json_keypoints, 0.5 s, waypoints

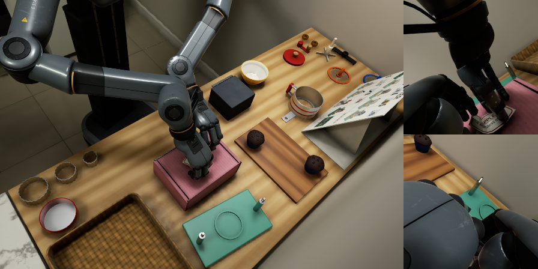R 628 -276 95, -18 7 -98, 98 -9 -19, 27, tips 16 26 124, 26 69 125, 6 68 125, -14 68 121. L 617 -229 110, 38 -18 -91, -89 20 -41, 26, tips 18 -24 122, 25 -66 124, 6 -68 124, -14 -64 121. Base. Camera 819 -636 819, -26 51 -82, 78 62 13
{"right": {"points": [649.5, -284.7, 212.6, 605.2, -273.7, 99.2, 651.0, -277.9, 90.6], "thumb": [16.4, 25.6, 123.5], "index": [25.6, 69.4, 124.6], "middle": [5.6, 68.2, 124.5], "ring": [-14.5, 67.9, 121.2]}, "left": {"points": [571.5, -207.0, 219.2, 596.0, -224.3, 100.7, 637.0, -233.5, 119.5], "thumb": [18.2, -24.5, 122.5], "index": [25.3, -66.2, 124.4], "middle": [5.6, -67.7, 124.1], "ring": [-14.1, -63.7, 121.0]}, "base": [0.0, 0.0, 0.000]}

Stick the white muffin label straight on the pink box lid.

{"right": {"points": [649.5, -286.2, 201.5, 599.7, -274.6, 89.8, 651.4, -279.5, 78.8], "thumb": [16.7, 25.6, 123.6], "index": [26.3, 75.8, 125.7], "middle": [5.6, 74.2, 126.5], "ring": [-14.7, 68.7, 121.1]}, "left": {"points": [569.4, -194.5, 225.3, 593.7, -211.6, 106.8, 634.6, -220.7, 125.4], "thumb": [16.4, -25.6, 123.6], "index": [25.1, -67.3, 124.5], "middle": [5.6, -67.6, 124.2], "ring": [-14.6, -67.4, 121.0]}}
